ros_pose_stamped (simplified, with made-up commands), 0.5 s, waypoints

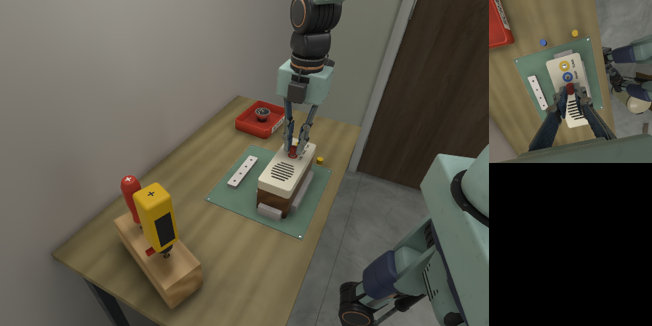R 340 -211 125, 0 0 -100, -96 27 0, 17. Camera 345 359 525, 15 -76 -64, -98 -21 2
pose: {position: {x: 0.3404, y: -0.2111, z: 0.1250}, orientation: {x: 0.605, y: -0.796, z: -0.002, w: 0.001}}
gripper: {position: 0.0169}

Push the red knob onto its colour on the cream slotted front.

pose: {position: {x: 0.3397, y: -0.2099, z: 0.1219}, orientation: {x: 0.605, y: -0.796, z: -0.003, w: 0.001}}
gripper: {position: 0.0000}
